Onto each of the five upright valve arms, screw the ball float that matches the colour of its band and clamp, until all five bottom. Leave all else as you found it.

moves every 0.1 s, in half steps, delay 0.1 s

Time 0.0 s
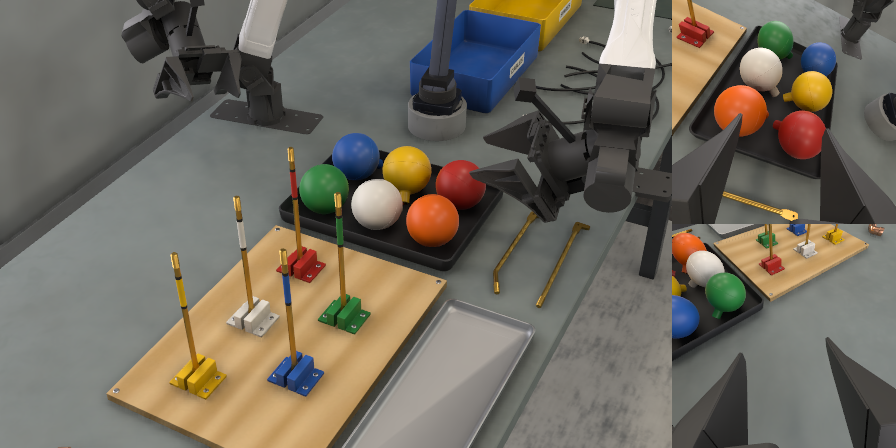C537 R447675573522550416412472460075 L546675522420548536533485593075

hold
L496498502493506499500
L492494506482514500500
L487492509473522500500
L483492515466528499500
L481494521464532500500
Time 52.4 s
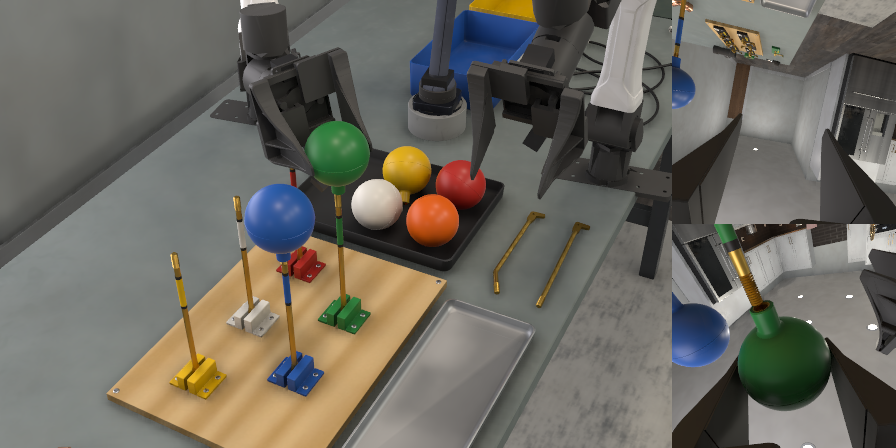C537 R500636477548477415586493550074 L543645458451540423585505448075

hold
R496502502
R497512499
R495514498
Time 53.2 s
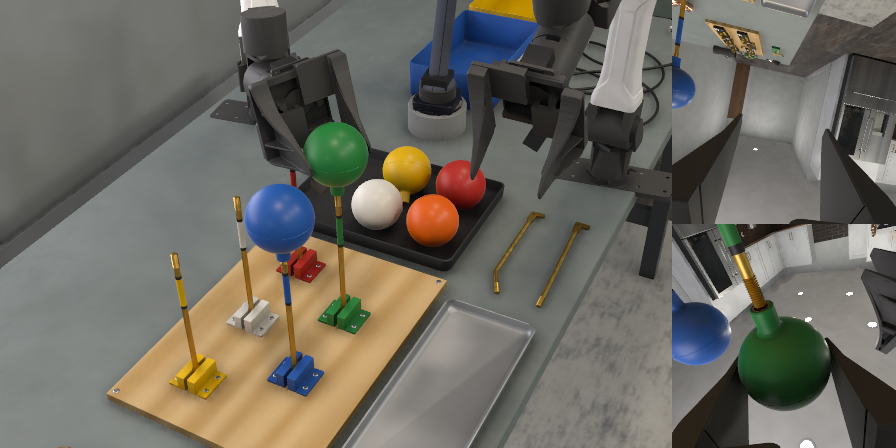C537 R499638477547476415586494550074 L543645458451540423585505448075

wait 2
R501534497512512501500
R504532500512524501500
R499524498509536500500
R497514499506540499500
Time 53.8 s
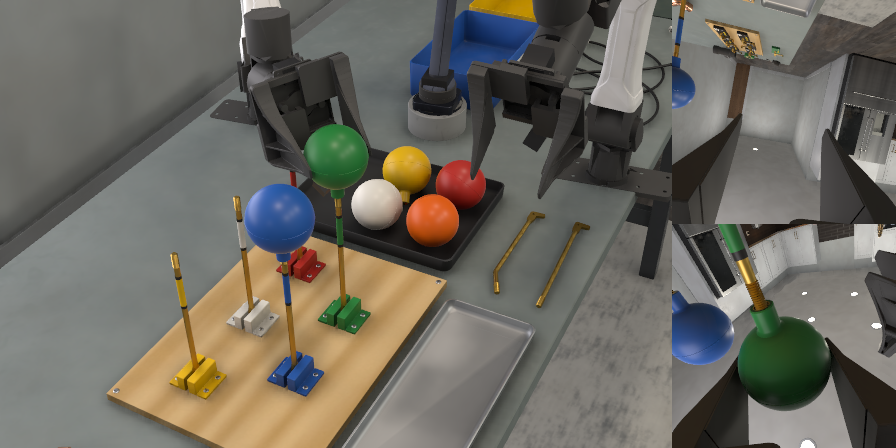C537 R500638477543475413589493546074 L543645458451540423585505448075

R496498497501538497500
R496482497496532496500
R496464502488524495500
R498450505483516493500
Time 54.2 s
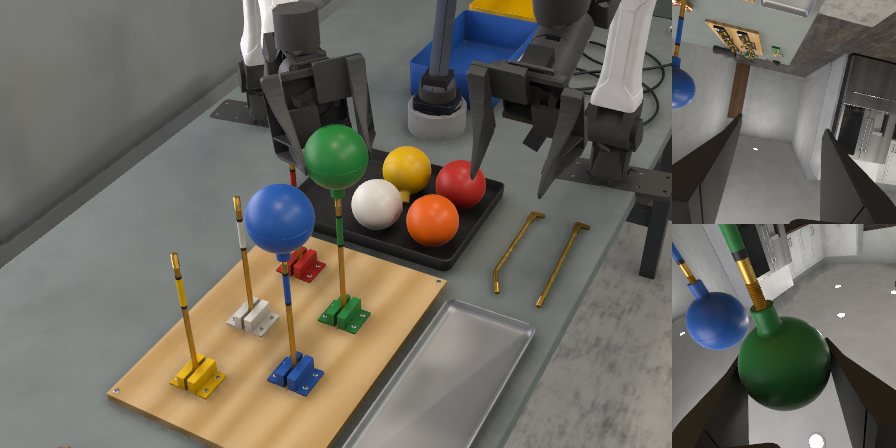C537 R499637476522475406596491525074 L543645458451540423585505448075

R500448504483510493500
hold
R501448506
hold
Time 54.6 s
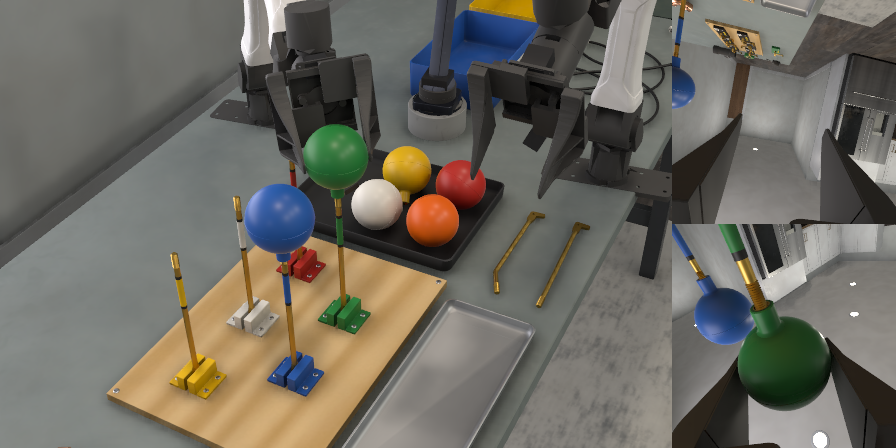C537 R499637476516475405598490519074 L543645458451540423585505448075

R500452504485502496510
R494472501490504498500
R487494496498506501500
R486500485504506504500
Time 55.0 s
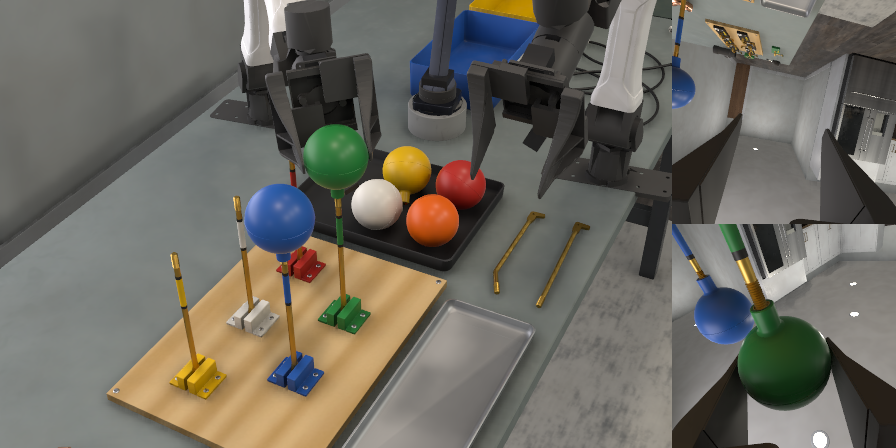C537 R498637476515475404598490518075 L543645458451540423585505448075

R491504473511506508500
R492506462516506510500
R493504459517504512500
R490498471518504513500
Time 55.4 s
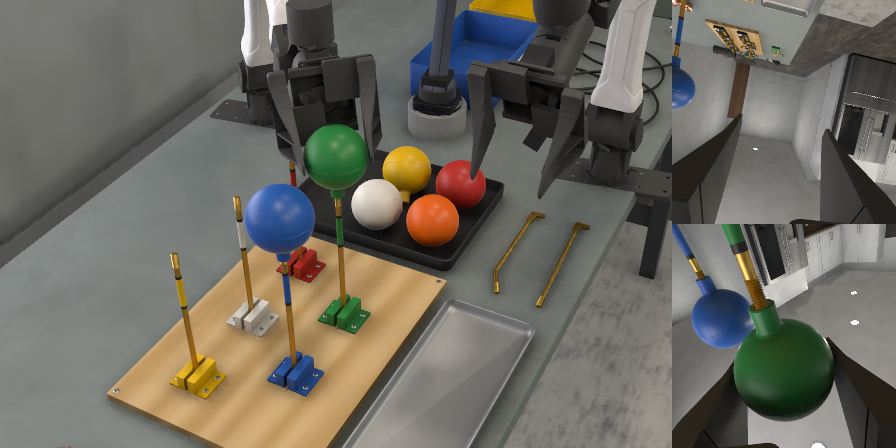C537 R498637473515481403598492517075 L543645458451540423585505448075

R488488486515504512500
R487488493
R487488497504504504500
hold
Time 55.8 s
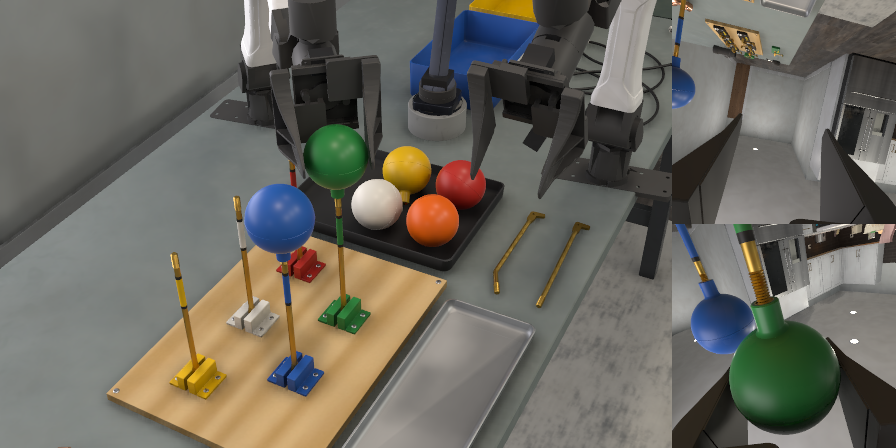C537 R498637471516490402599496517075 L543645458451540423585505448075

hold
R507496501500496500500
R529504508502488499500
R547506539502478499500
R556506571502474499500
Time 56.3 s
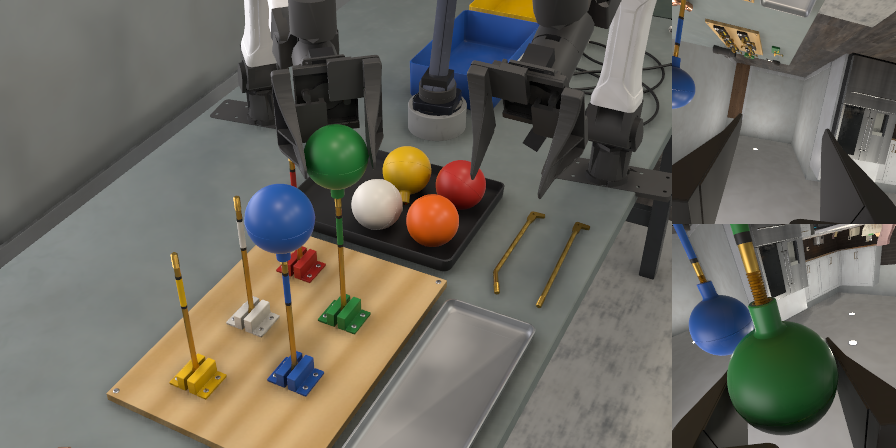C537 R500637471519490402598496519075 L543645458451540423585505448075

R547508584
R533510571504482500500
R503510528503498501500
R472508485503514501500
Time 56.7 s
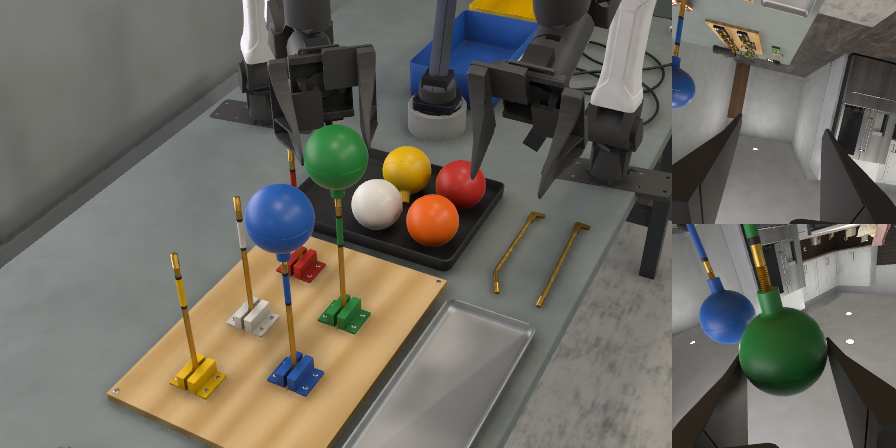C537 R499637479520490403598496521075 L543645458451540423585505448075

R451508446502524504500
R438506417502528504500
R451504415
R464502433501516502500
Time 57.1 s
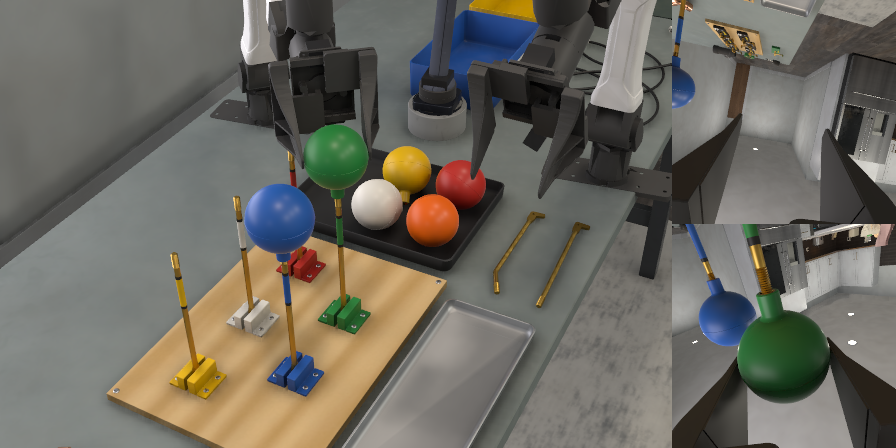C537 R498637474517491402598496517075 L543645458451540423585505448075

R494500474501502502500
R523500515500488500500
R545500554501476497500
R553502583501472497500
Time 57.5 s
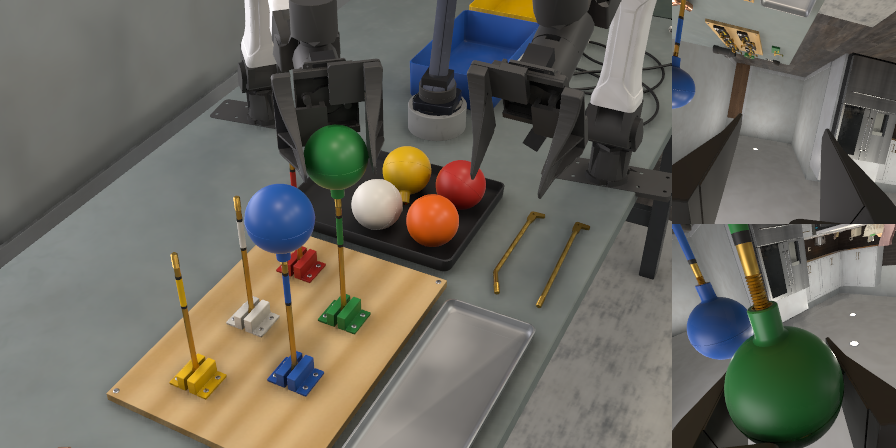C537 R500637469518491402598496518075 L543644458451540423585505448075

R540502588
R528504569502484499500
R500506527502500499500
R470506486501516502500
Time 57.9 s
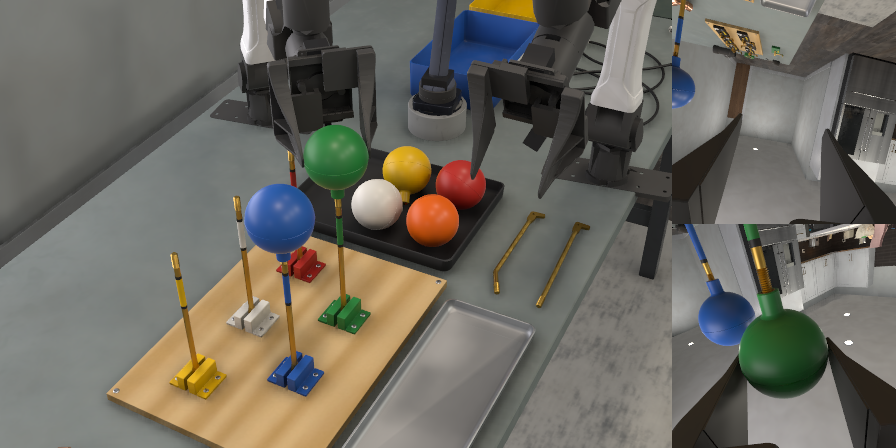C537 R499637479521490403598496522075 L543644458451540423585505448075

R448504450501526502500
R435502421502530504500
R449500416501524502500
R463500431499518503500
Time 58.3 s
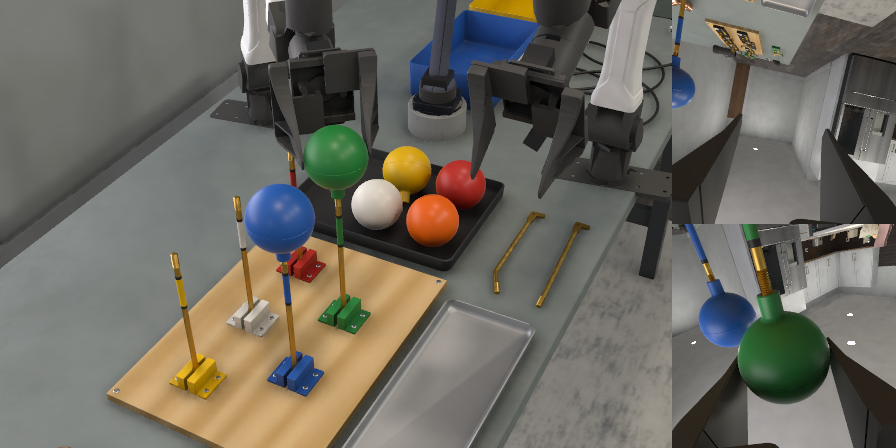C537 R498638474517491402598496518075 L543644458451540423585505448075

R492500475500504500500
R522500516502490499500
R547502557501478497500
R557504587501472497500
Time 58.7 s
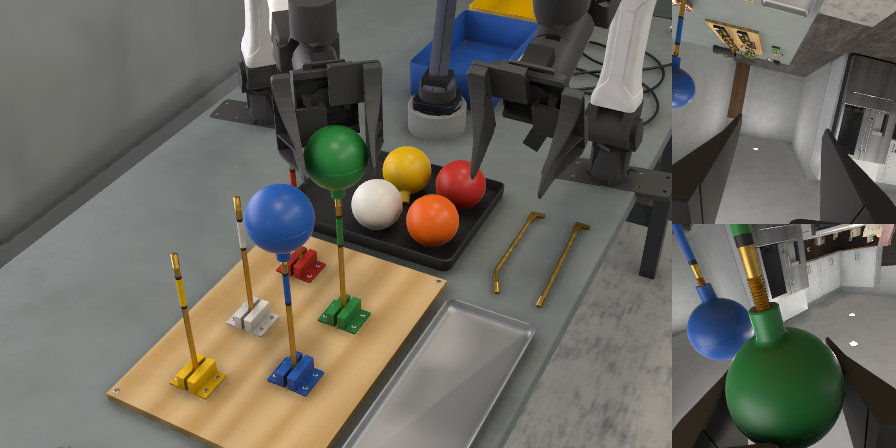C537 R499637469518491402598496518075 L543644458451540423585505448075

R542506588
R531506570502484499500
R502506526503500501500
R471506483503516501500
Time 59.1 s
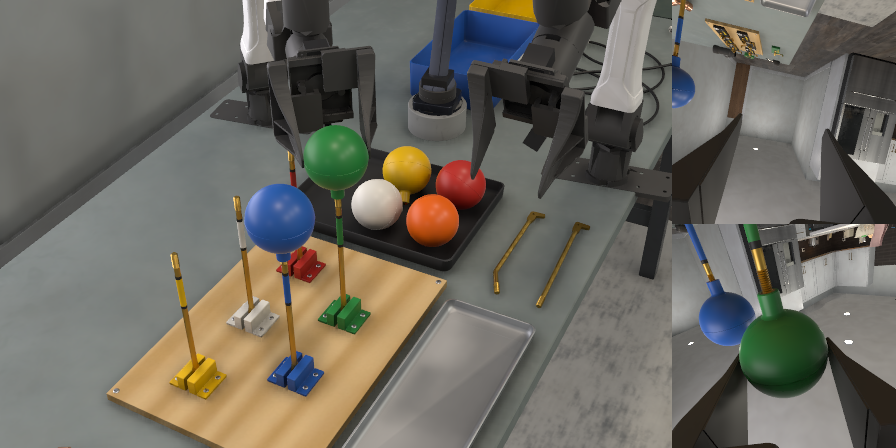C537 R499637479521490403598496522075 L543644458451540423585505448075

R451504446502526504500
R439500419502530504500
R451500415499524503500
R467500434499516503500
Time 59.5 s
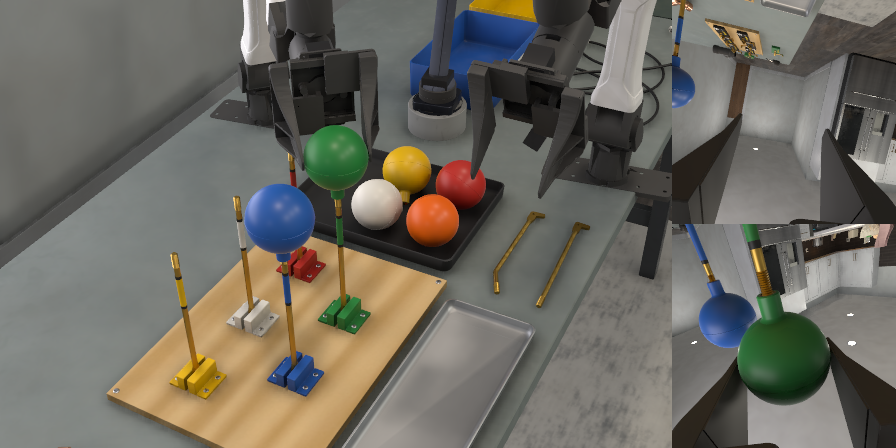C537 R498638474517491402598497517075 L543644458451540423585505448075

R496500475500502500500
R526500516502490499500
R548502554501478497500
R557506586501472497500
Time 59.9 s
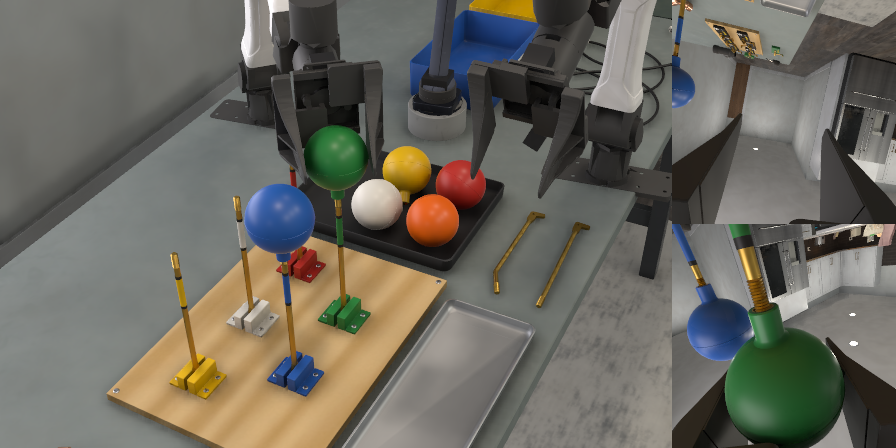C537 R500637469518490402598496518075 L543644458451540423585505448075

R544506588
R531506570504484498500
R502506526503500501500
R470508486503514501500
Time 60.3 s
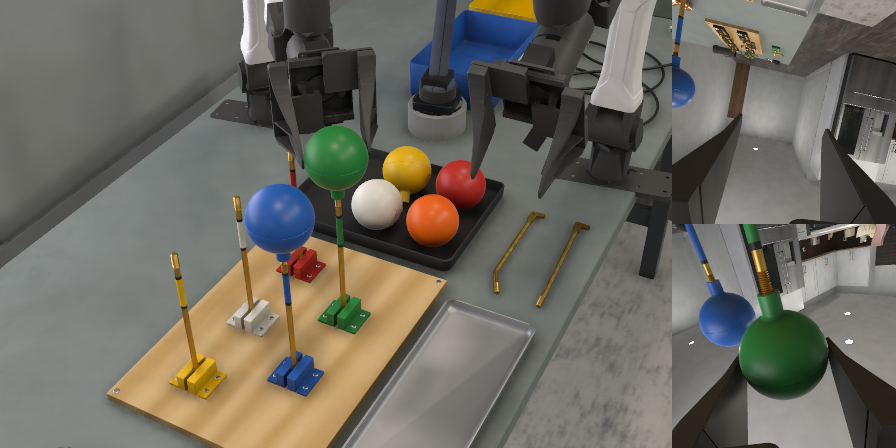C537 R499637478521490403598496521075 L543644458451540423585505448075

R447506448502524504500
R437504420502530504500 L507490501
R449502416501524502500
R462500434501516502500
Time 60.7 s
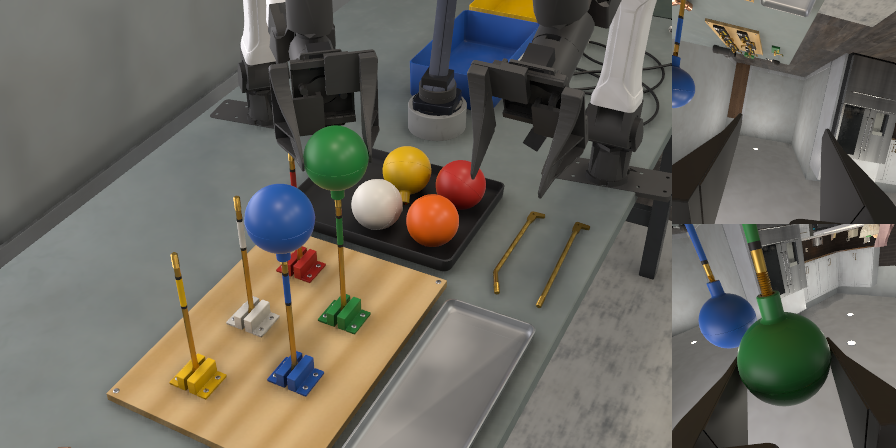C537 R498638474517491402598497517075 L543644458451540423585505448075

R492500475500502500500
R522502513502490499500
R546502551501478497500
R557502583501472497500
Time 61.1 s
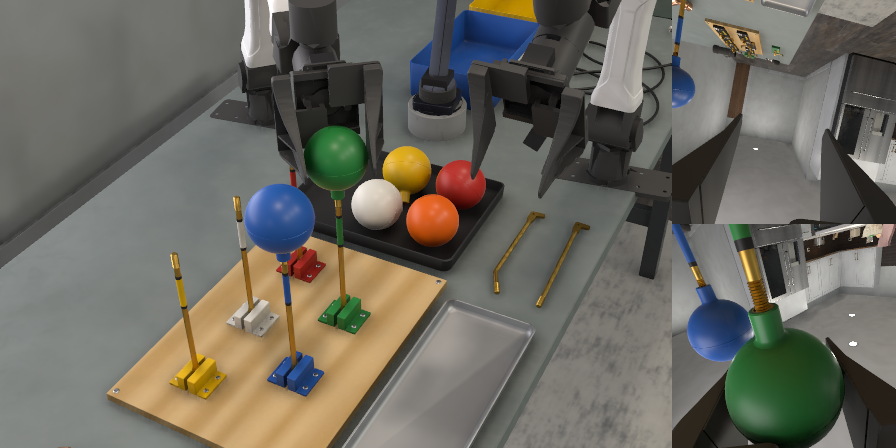C537 R500637469518491402598496519075 L543644458451540423585505448075

R541502587
R529504571502484499500
R499504530502500499500
R467504488501516502500
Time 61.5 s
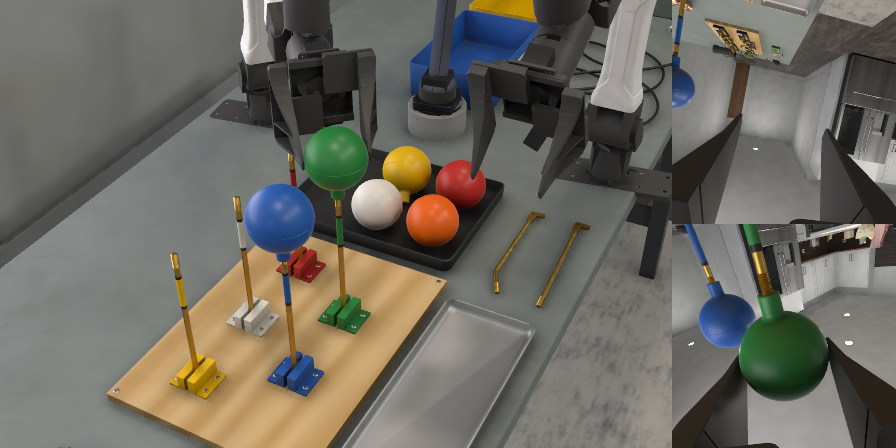C537 R499637478521491403598496522075 L543644458451540423585505448075

R444500452501526502500
R434498423501530502500
R447496417499526503500
R461496432498518501500
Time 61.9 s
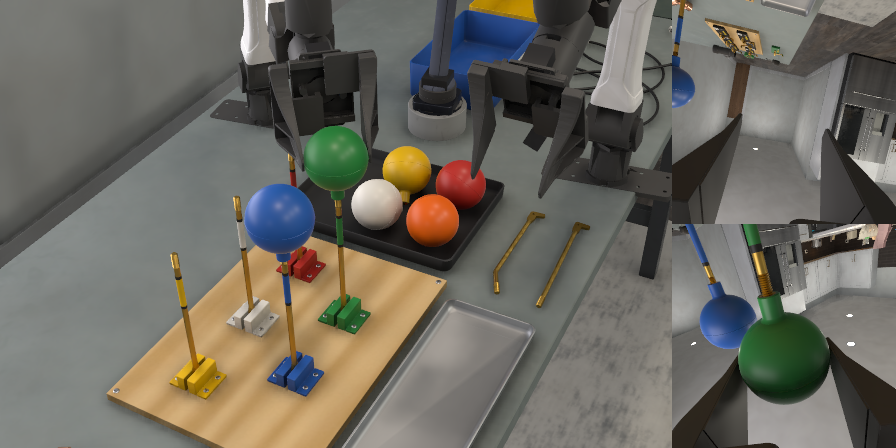C537 R498638475517492402598497518075 L543644458451540423585505448075

R491494473498504501500
R521496514499490498500
R543498554501478497500
R555502587501474497500
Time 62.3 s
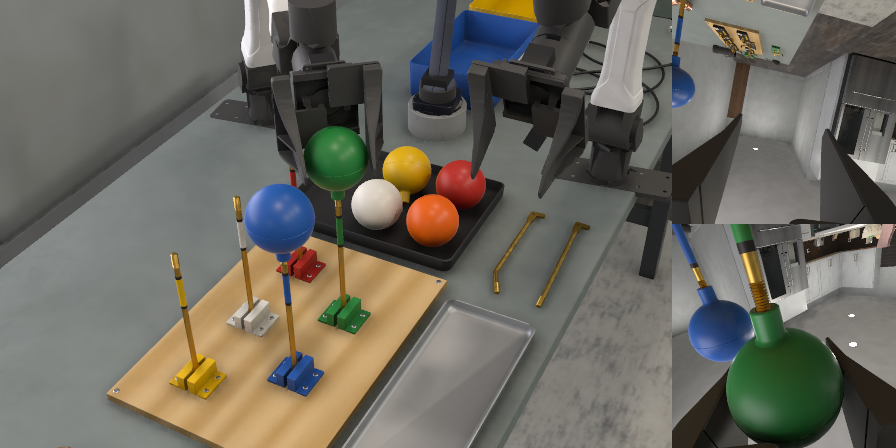C537 R499638469518491402598496519075 L543644458451540423585505448075

R541502591
R529504571501486497500
R501504529500500500500
R470504486501516502500
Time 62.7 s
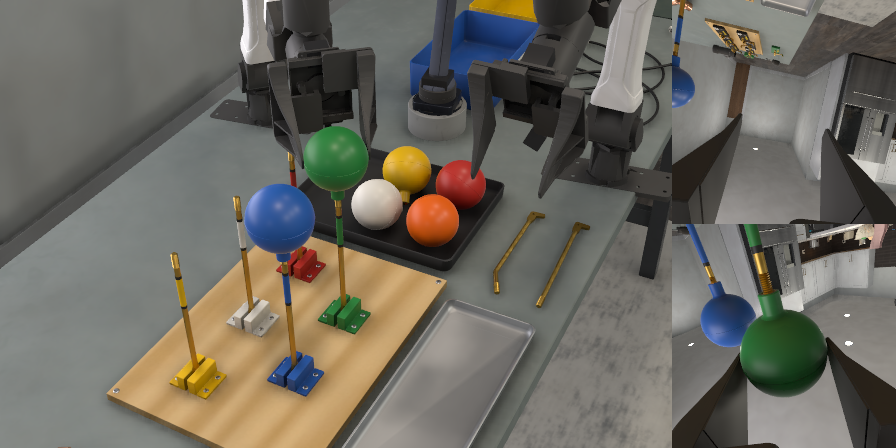C537 R499638479521491403598496522075 L543644458451540423585505448075

R448502450501526502500
R434498423499530503500
R447496426499526503500
R452496446499520503500
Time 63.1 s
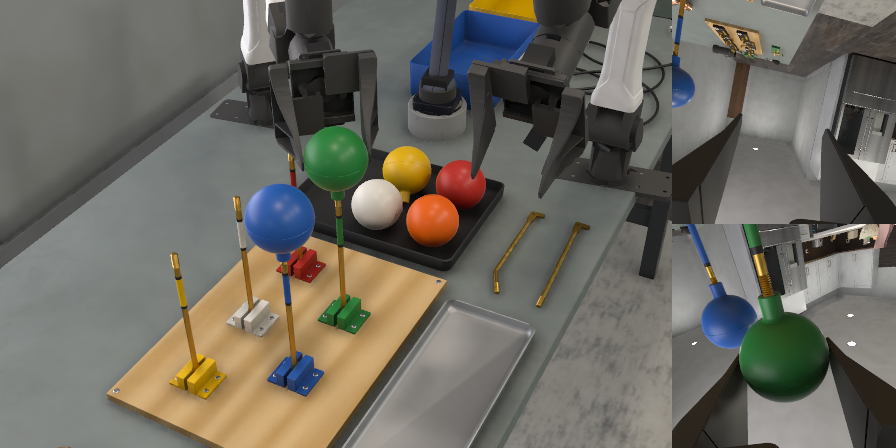C537 R498639475517491402598496517075 L543644458451540423585505448075

R454496467
hold
hold
hold
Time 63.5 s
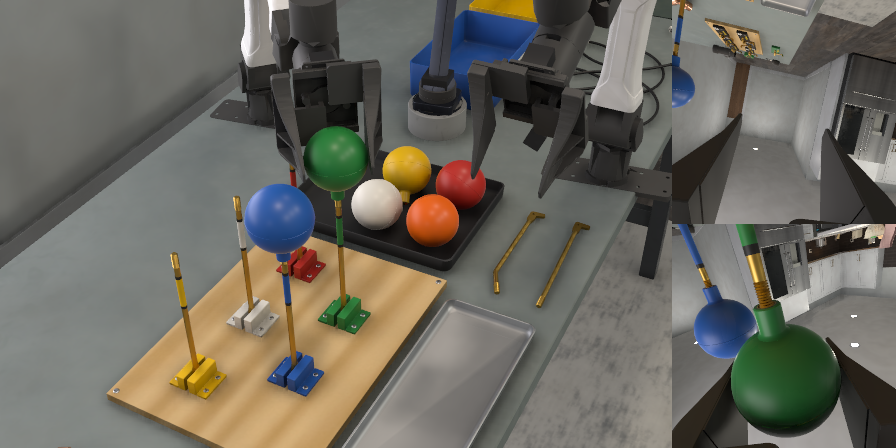C537 R498638470516492402599497516075 L543644458451540423585505448075

R487500493498502501500
R521502507499490498500
R548502538499478498500
R557506570501472497500
R545508580
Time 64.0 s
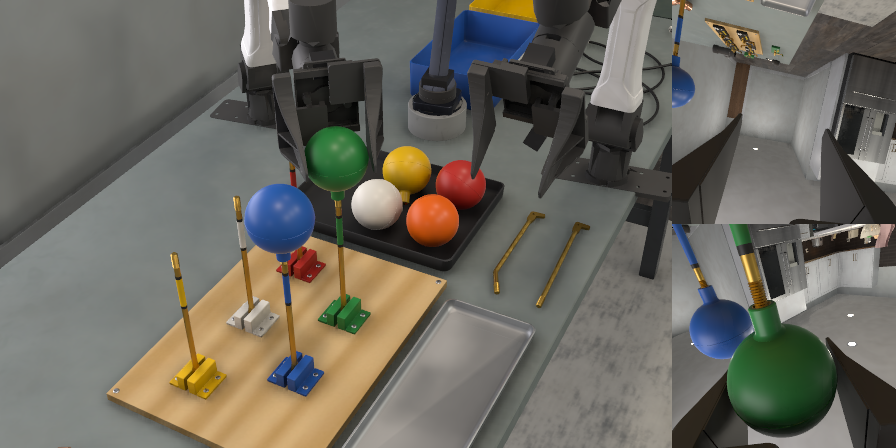C537 R500638471519490402598496520075 L543644458451540423585505448075

R530510568504484498500
R500510527503498501500
R470510486503514501500
R450508449502524504500
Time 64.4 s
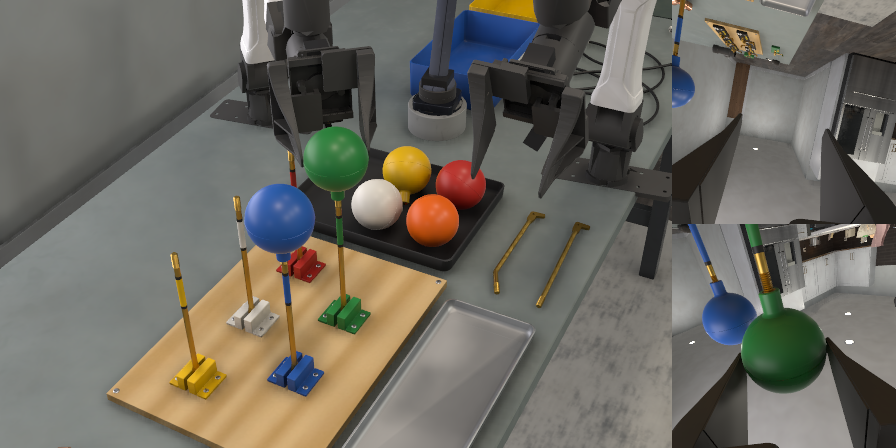C537 R499638479520490403598496521075 L543644458451540423585505448075

R437504420502530504500
R449502416502526504500
R462502434501518502500
R491502478500502500500
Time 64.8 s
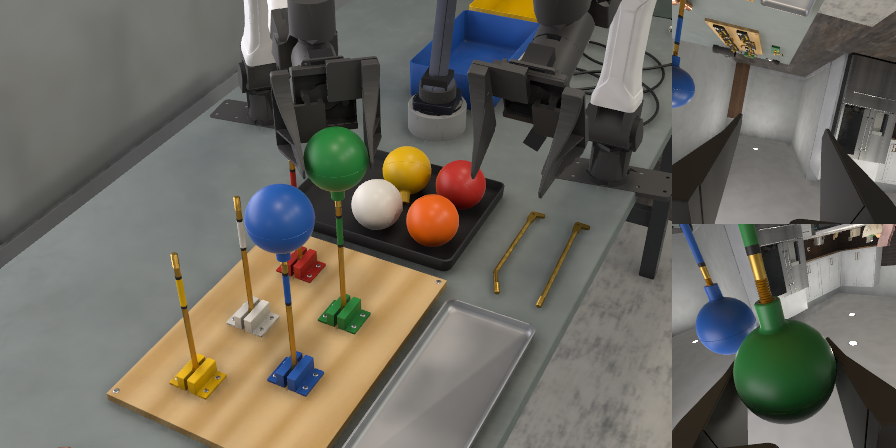C537 R498638471516491402599497516075 L543644458451540423585505448075

R522504518502490499500
R544506556501478497500
R553506588501472497500
R541506589
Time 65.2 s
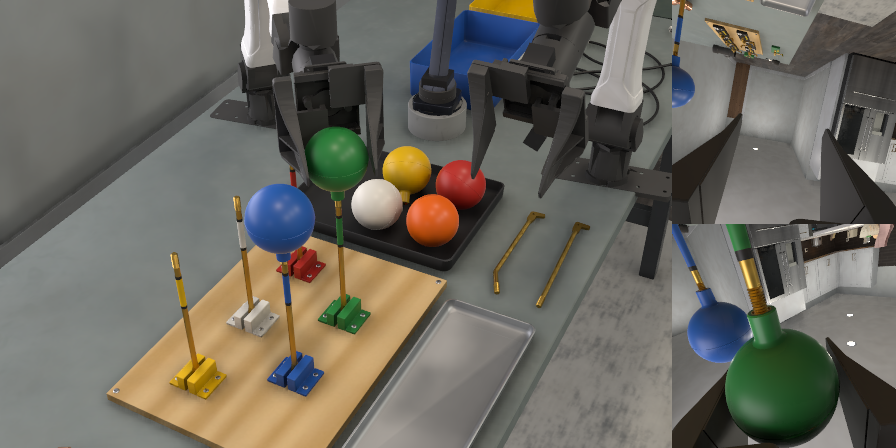C537 R501638471520490402598496520075 L543644458451540423585505448075

R529506571504484498500
R500506527503500501500
R470506484503516501500
R448504446501526502500
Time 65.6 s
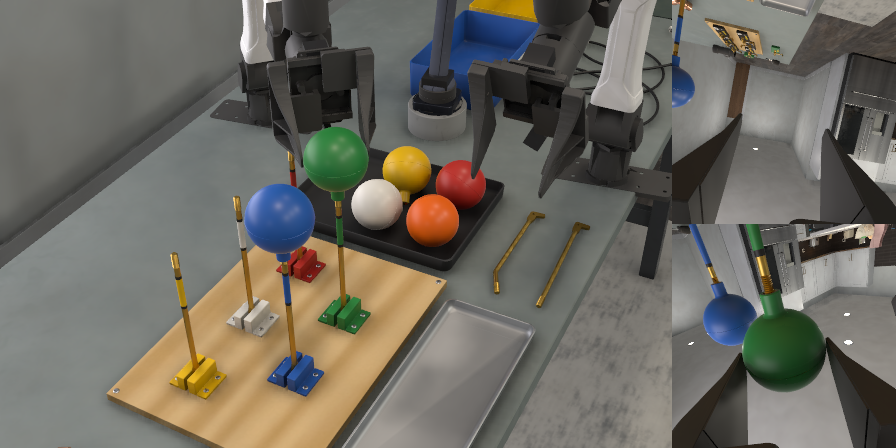C537 R499638480521490403598496521075 L543644458451540423585505448075

R435502416502530504500
R447502412499526503500
R461500432501518502500
R491500473500504500500
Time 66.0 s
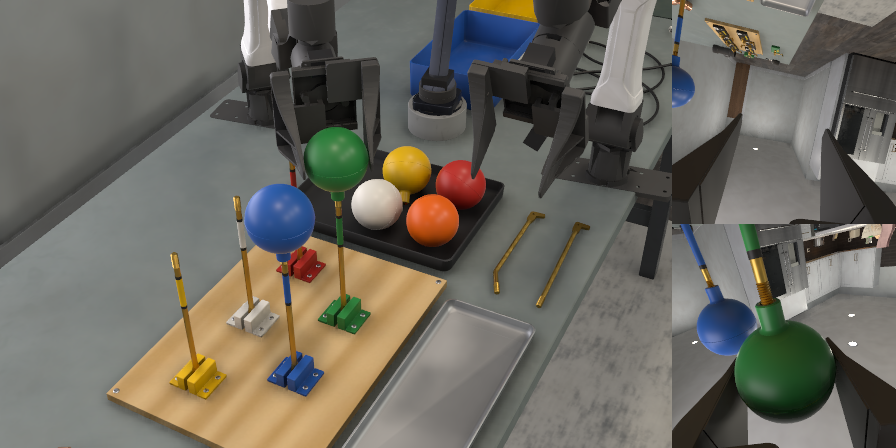C537 R498639471516491402599497517075 L543644458451540423585505448075

R523502515502490499500
R546504555501478497500
R556506588501472497500
R541506591
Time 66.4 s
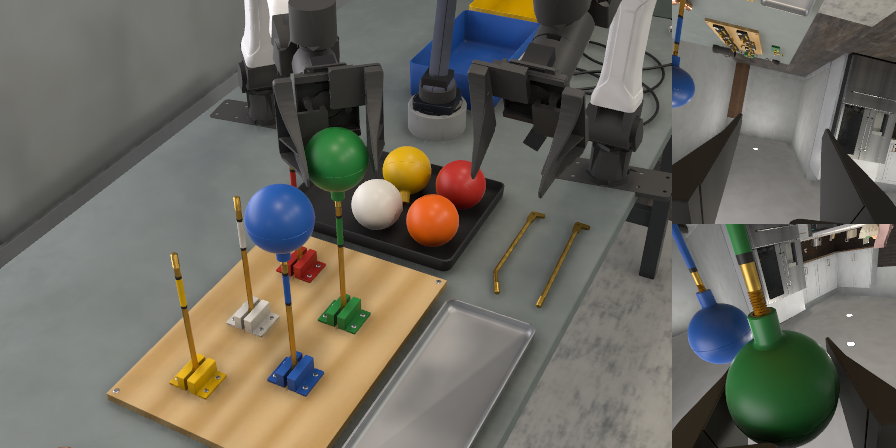C537 R501638471520490402598496520075 L543644458451540423585505448075

R529506571504484498500
R498504528502500499500
R466502486503516501500
R446500451501526502500
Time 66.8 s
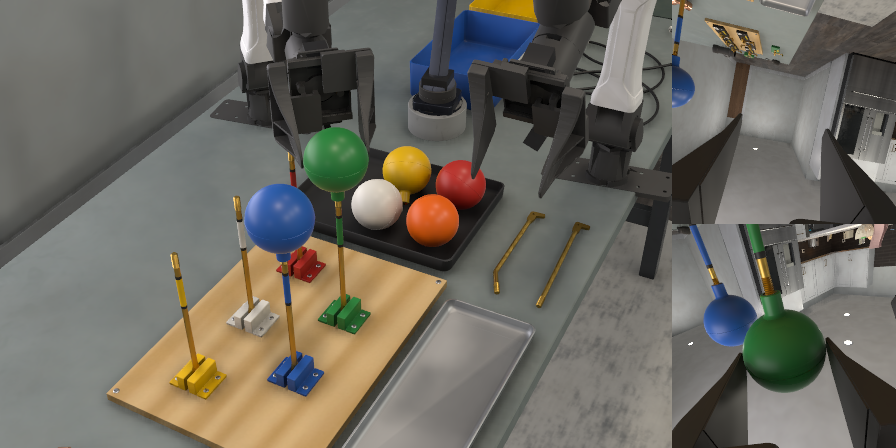C537 R499639480521490403598496521075 L543644458451540423585505448075

R436500422501530502500
R449498416499526503500
R462496434498518501500
R491496473500504500500
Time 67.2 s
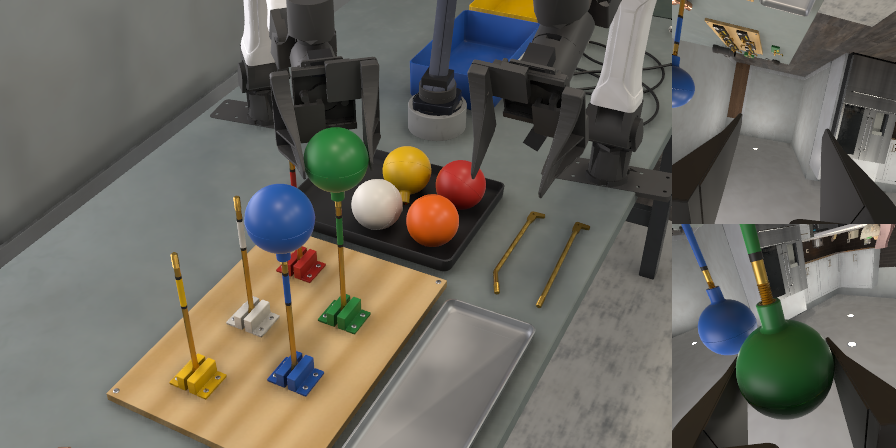C537 R498639472517491402598497517075 L543644458451540423585505448075

R522496513501490497500
R546496551501480497500
R555498582501474497500
R541500587
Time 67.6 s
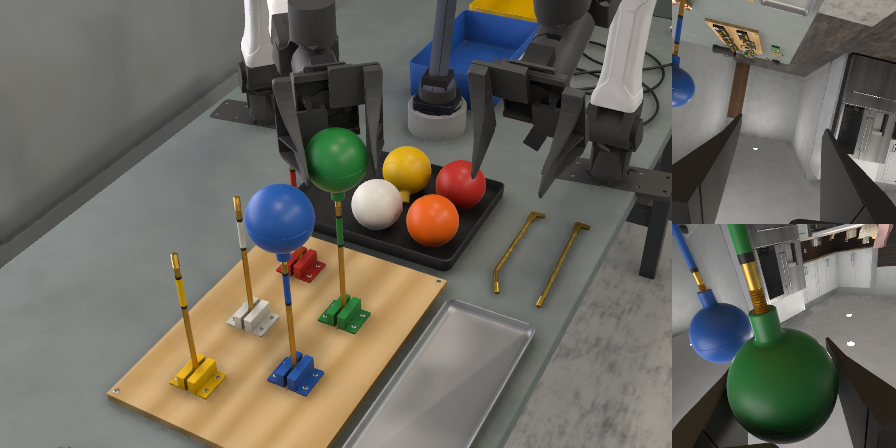C537 R501638471520490402598496520075 L543644458451540422585505448075

R530502568502484499500
R499502525500500500500
R468502485500516500500
R446500451499526503500
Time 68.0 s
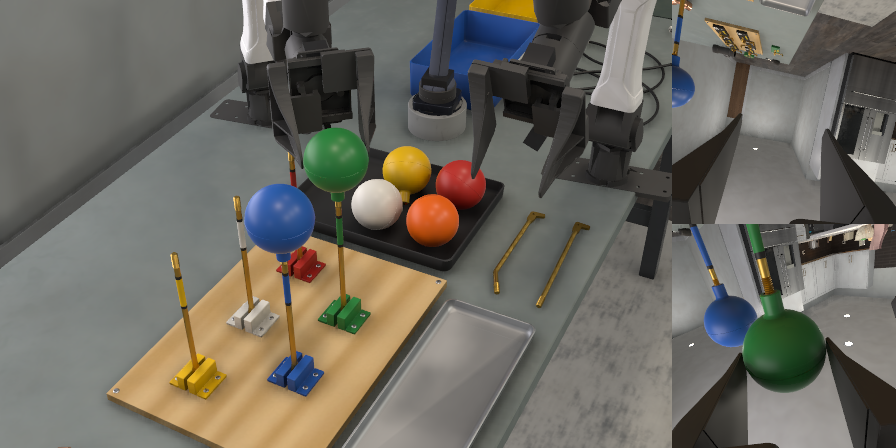C537 R499639480521491403598496521075 L543644458451540422585505448075

R435498421499530503500
R448498414499526503500
R461496432498518501500
R491498473498504501500
